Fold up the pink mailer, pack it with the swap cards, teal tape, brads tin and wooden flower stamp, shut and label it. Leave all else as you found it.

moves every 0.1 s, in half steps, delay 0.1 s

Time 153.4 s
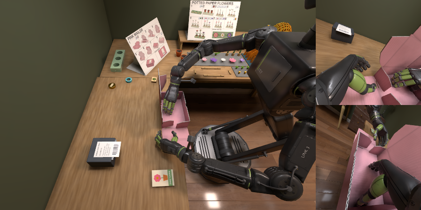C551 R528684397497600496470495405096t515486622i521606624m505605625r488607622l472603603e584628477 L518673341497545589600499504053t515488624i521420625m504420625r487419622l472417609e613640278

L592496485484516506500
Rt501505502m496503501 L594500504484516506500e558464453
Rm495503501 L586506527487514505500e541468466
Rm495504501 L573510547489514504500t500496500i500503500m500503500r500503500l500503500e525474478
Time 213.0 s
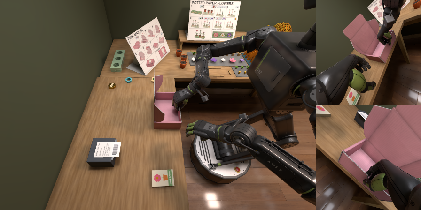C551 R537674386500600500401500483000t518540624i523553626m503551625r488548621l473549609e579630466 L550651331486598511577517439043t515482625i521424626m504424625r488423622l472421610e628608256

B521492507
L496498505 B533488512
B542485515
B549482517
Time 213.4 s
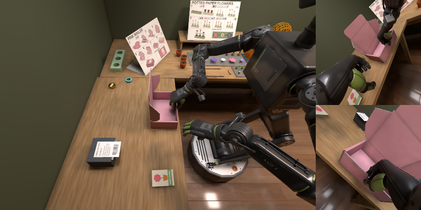C551 R530673387499600500402500481000t518541624i523554626m503550625r488548621l473549609e570630467 L545650331486598511578518441043t515482625i521424626m504424625r488423622l472421610e623608259

B554481519
Rt496529485r501498499 B556480520
B555480520
B552481518
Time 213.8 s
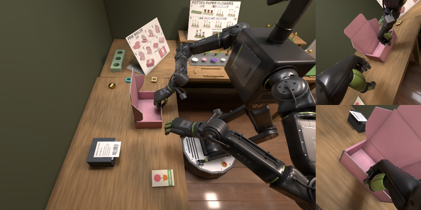C551 R506674387500600500403500476000t518541624i523554626m503550625r488548621l473549609e543630470 L524651333486598510582517445043t515482625i521424626m504424625r488423622l472421610e607608264

B546484516
B538486514
B528490511
B517494506
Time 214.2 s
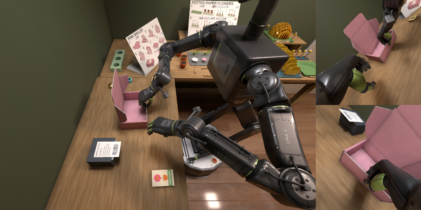C551 R484674387500600500404500471000t517541624i523554626m503550625r488548621l473549609e516630471 L505651333485599509585517449043t515482625i521424626m504424625r488423622l472421610e592607269

R506496501
Rt495529485i496480490r500498499
hold
hold
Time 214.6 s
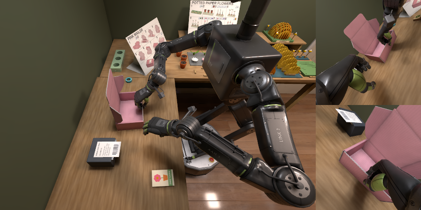C551 R482674387500600500405500470000t517541624i523554626m503550625r488548621l473549609e514630471 L503651333485598509585517450043t515482625i521424626m504424625r488423622l472421610e591607270

hold
hold
hold
hold
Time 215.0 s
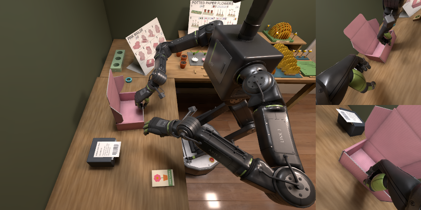C551 R482674386500600500405500470000t517541624i523554626m503550625r488548621l473549609e514630471 L503651333485598509585517450043t515482625i521424626m504424625r488423622l472421610e590608270

Rt499526488i496481491 L513500466498512499500t500502500i500498500m500498500r500499500l500499500
Rt497512495i498492496m501497498r500499500 L519504432497528497500t500514500i500486500m500486500r500487500l500487499
Rt500499500i500501500m500501500r500501500 L517506427495542496500t500523500i500477500m500480501r500480500l500480495
Rt499498500i500503500m500503500r500503500l500503500 L512506442495550498500m500481500
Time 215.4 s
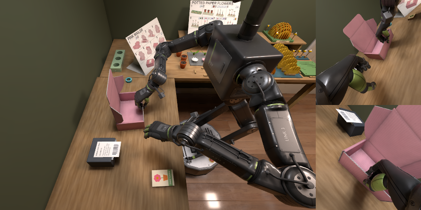C551 R482674386500600500405500470000t518540624i523554625m503550625r488548621l473549609e514630471 L505652326487599509580516442052t515486625i521420626m504420626r487419622l472416610e595603269

Rt499496500i501504500m499504500r500503499l500505500 L510506452493558497500r500489499
Rt498488500i500511500m500513500r500516500l499516501 L513506455493560497500
Rt498487500i499512500r500515501l500519500 L514506454493562495500
R501494503t499492500i498508500m501510500l500514500 L513510451493562495500
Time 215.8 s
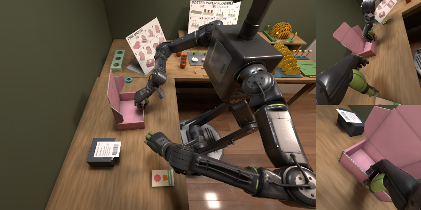C551 R482674386500600500405500470009t517534624i524560625m503557625r488554620l472556610e514630471 L507654314493599508551510415089t515505625i521401626m504401626r487401621l473404607e593605269

R501466503r500506501 L514514449493560497500
R502436501i499500500 L514518447493556497500
R504426502 L517524436495536498500
R504434506t499497500i499504500m500504500r500504500l500504499 L520530430496514498500
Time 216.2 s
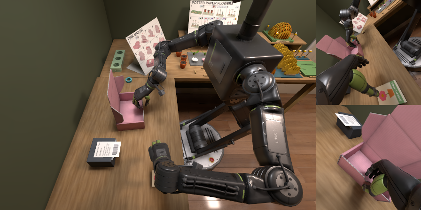C551 R482665386500600500405500470026t516526624i522567625m504567625r488567622l472570610e512626471 L510658301499600505507505400090t515506625i521401626m504401626r487400621l473404607e583611272

R504444530t499485500i500516500m500515500r500514500l500516499 L515522450
R501456562t500479500i500521500m500518501r500521500l500518500e501472553
R491472596t500483500m500517500l501513500
R481486618
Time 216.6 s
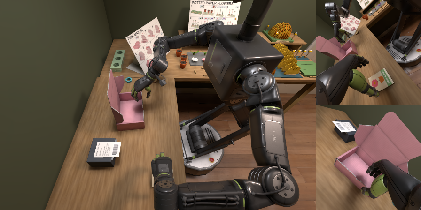C551 R482656392500600500405500470053t515513625i521582626m504580625r488581622l472585610e511622476 L513662292499600504504504400090t515506625i521401626m504401626r487400621l473404606e584611272

R481494627l500503499
R484496626499498502500 L502498501
R479498624498498504500e568470608
R470498622e569464596
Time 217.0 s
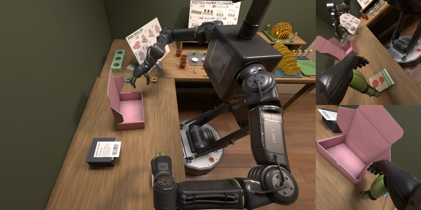C551 R478654422499600500405499469070t515504625i521589626m504590625r488589622l472591609e525616506 L512662292500600504504504400090t515506625i521401626m504401626r487400621l473404606e584611272

R453498617497500501500e562466573
R438500611497500501500e549472552
R425502602e531476533
R420510594499500502500
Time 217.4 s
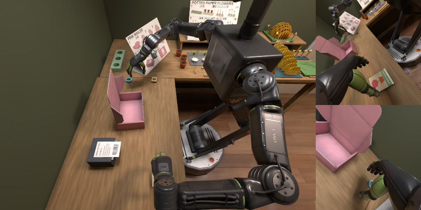C551 R468654443497600499405497469070t515504625i521589626m504590625r488589622l472591609e535611516 L513662292500600504504504400090t515506625i521401626m504401626r487400621l473404606e584611272

R429530573
R447548551
R471538527
R492514509
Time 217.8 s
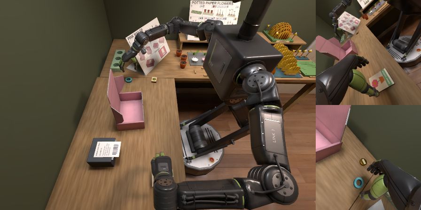C551 R453660460497600498405497468070t515504625i521589626m504590625r488589622l472591609e536611518 L512662292500600504504504400090t515506625i521401626m504401626r487400621l473404606e584611272

hold
hold
hold
hold
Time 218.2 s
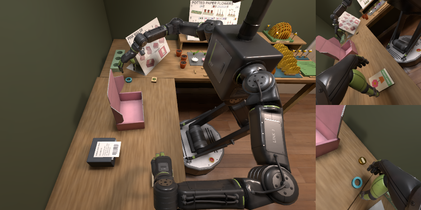C551 R452662461497600499405496468070t515504625i521589626m504590625r488589622l472591609e536611518 L512662292500600504504504400090t515506625i521401626m504401626r487400621l473403606e584611272

L499528497
L498558495
L501574494
L500570496e487522510
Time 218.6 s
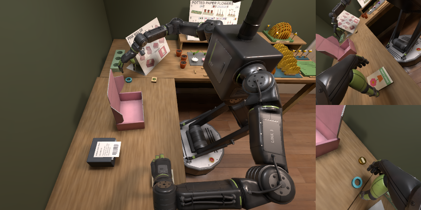C551 R452662461497600499405496468070t515504625i521589626m504590625r488589622l472591609e536611518 L512668292500600504504504400090t515506625i521401626m504401626r487400621l473403606e583614272

L501562498
L501548498
L502528501
hold
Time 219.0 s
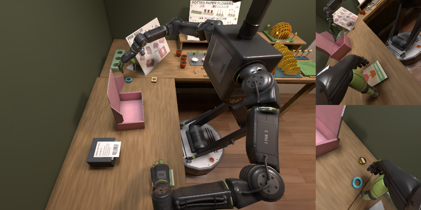C551 R452662461497600499405496468070t515504625i521589626m504590625r488589622l472591609e536611518 L512682291500600504504504400090t515506625i521401626m504401626r487400621l473403606e581618274

L502498501
Lt500495500i500505500m500505500r500507500l500506503
Lt500489500i500511500m500511500r500513500l500512503
Li500511500m500511500r500513500l500512502
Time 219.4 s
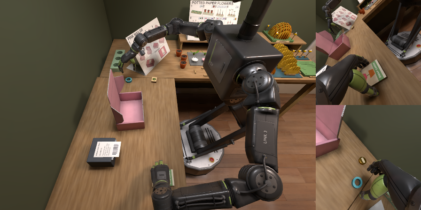C551 R452662461497600499405496468070t515504625i521589626m504590625r488589622l472591609e536611518 L512683291500600504504504400083t515502625i521405626m504404626r487404621l473407608e580619275

Lt500491500i500510500m500512500r500513500l499509500
Lt500491500i500510500m500512500r500507500l499505499
Lt499498500i500499500m500499500r500500501l499496499
Lt499490500i499500500m500497499r500501500l500495500
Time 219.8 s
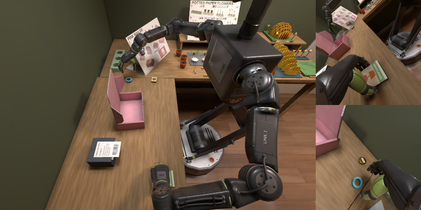C551 R452662461497600499405497468070t515504625i521589626m504590625r488589622l472591609e536611518 L512683291500600504504504400067t516497625i521415626m504415626r487416622l472418609e580619275

Lt500483500i499503500m500499499r500501500
Li500506500m500503500r500501500
Lt500485499i500509499m500506499l500502500
L502494501
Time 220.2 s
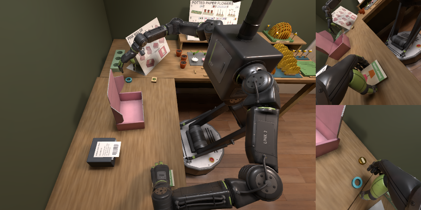C551 R452662461497600499405497468070t515504625i521589626m504590625r488589622l472591609e536611518 L512683291500600504504504400066t516493625i521413626m504413625r487414622l472415609e580619275

L502476501i500509500l500501500
L502454501i500508500m500504500
L502432501
L502422501
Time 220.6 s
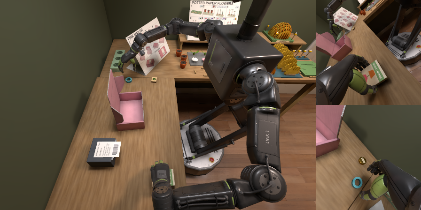C551 R452662461497600499405497468070t515504625i521589626m504590625r488589622l472591609e536611518 L512675291500600503504503400065t516494625i521413625m504413625r487414622l473416609e582616273

L500444500
hold
hold
hold
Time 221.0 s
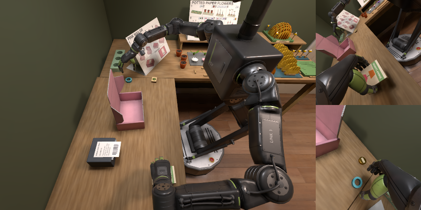C551 R452662461497600499405496468070t515504625i521589626m504590625r488589622l472591609e536611518 L512668291499600503504503400065t516494625i521413625m504413625r487414622l473416609e582613272

hold
L490462533
L475430568
L463432595500498500500t499485499e464498508
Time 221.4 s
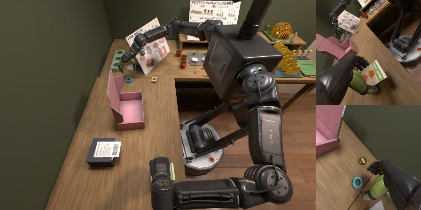C551 R452662460497600499405497468070t515504625i521589626m504590625r488589622l472591609e536611518 L510663295500600504504504400065t516494625i521413625m504413625r487414622l473416609e582613272

L457458608500492500500e458504512
L458478606500470500500
L460486601500446500500
L464492598499432502500
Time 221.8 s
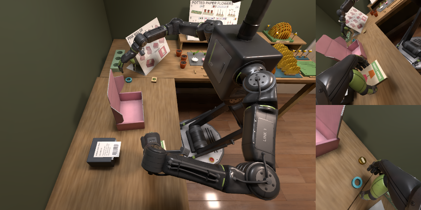C551 R452662461497600499405497468070t515504625i521589626m504590625r488589622l472591609e536611518 L501655317500600503519503402065t515494624i521413625m504413625r487414622l473416609e575613274

L465494596499430502500
L463496595499430502500
L460496596499432502500
L459496598499432502500
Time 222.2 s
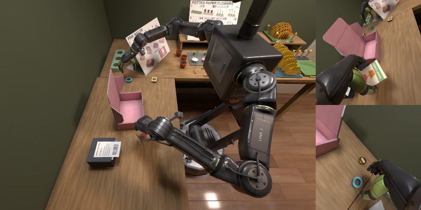C551 R452662461497600499405496468070t515504625i521589626m504590625r488589622l472591609e536611518 L493654337499600502565502424065t515494624i521413625m504413625r487414622l473416609e572615276

L457496597501430503500
L458498595501430503500
L456498594499430502500
L453498593499430502500
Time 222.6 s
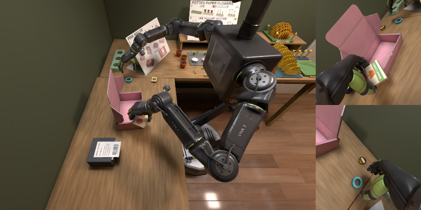C551 R452662461497600499405497468070t515504625i521589626m504590625r488589622l472591609e536611518 L483654358497600501593503464065t515494624i521413625m504413625r487414622l473416609e556622287

L451500592499432502500
L446510592499444502500
L444526587497460501500
L457564558498480499500e472518579
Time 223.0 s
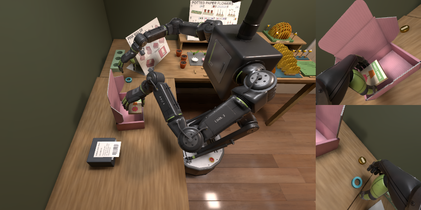C551 R452662461497600499405497468070t515504625i521589626m504590625r488589622l472591609e536611518 L472655379496600500600504507065t515494624i521413625m504413625r487414622l473416609e537628312

L474600524e504530537
L489606500500498500500e520538513
L500590496e521534507
L504564495
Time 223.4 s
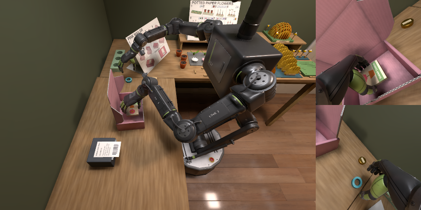C551 R452662461497600499405496468070t515504625i521589626m504590625r488589622l472591609e536611518 L466674384497600499599503513065t515494624i521413625m504413625r487414622l473416609e535634323

L503540497
L503518499
hold
hold
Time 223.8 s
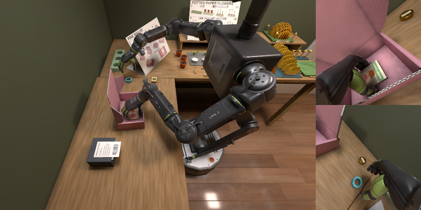C551 R452662461497600499405496468070t515504625i521589626m504590625r488589622l472591609e536611518 L466682384497600499599503513065t515494624i521413625m504413625r487414622l473416609e537638324

hold
hold
L502498496
L502498495
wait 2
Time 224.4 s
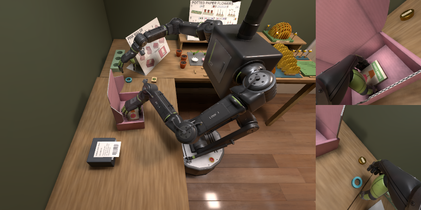C551 R452662461497600499405496468070t515504625i521589626m504590625r488589622l472591609e536611518 L466682384497600499599503513065t515494624i521413625m504413625r487414622l473416609e537638324

hold
R497528497 Lt500492500i500504500m500502500r500501500
R493558495 L503492499t501500500i500501500m500501500r500501500
R494574493 L503472497t500502500i500498500m500498500r500498500l500498500
R495570496 L508444497t500504500i500496500m500495500r500495500
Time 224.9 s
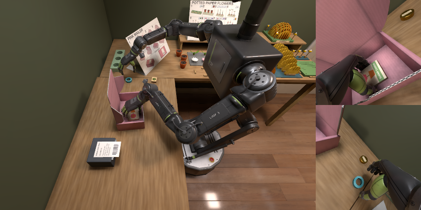C551 R451668461497600499405497468070t515504625i521589626m504590625r488589622l472591609e535614516 L467681384497600499599503513067t515495624i521413625m504413625r487414622l473416609e537638324

R501564498 L520414494t499504500i500494500m500494500r500493500l500490498
R503550499t500505500i500495500m500494500r500495500l500495501 L532396486499504502500e489464471
R503526499t500511500i500488500m500488500r500489500l500488500 L542400459501516503500t500501500i500498500e506462437
R502506496t500511500i500489500m500488500r500489500l500490500 L549416432502530505500e531466404
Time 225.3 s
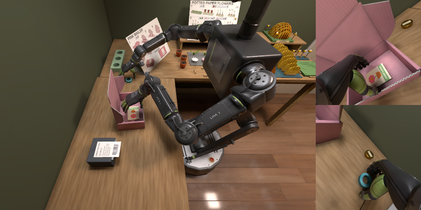C551 R450683460497600498405497468065t515506625i521586626m504586625r488586622l472587610e535620513 L471663382495600499599505511077t515499624i521407625m504407625r487407622l472406607e536630316

Rt500511500i500488500m500488500r500488500l500494499 L548444405502540505500
Rt500511500i500488500m500488500r500488500l500491499 L544468388502546505500
Rt501510500i500494500m500495500r500494500l500496500 L539482382504550506500
Rt501507500i500495500m500496500r500495499l500496500 L535490380503550508500
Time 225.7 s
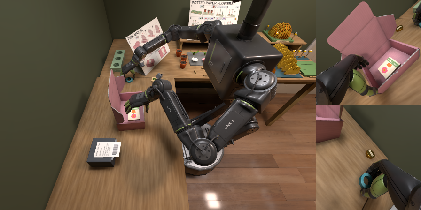C551 R450683460497600499405497468043t514514625i521572626m504572625r488572622l472576609e535620513 L480652364492600502599509485077t515499624i521407625m504407625r487407622l473406607e548626296

Rt501504499i500498499m500500499r500495500l500494500 L531494378503548508500
Rt501508499i499495499m500498499 L526494380504546506500
Rt501511498i499494498 L519494397504540506500
R502498501 L513496421504532506500
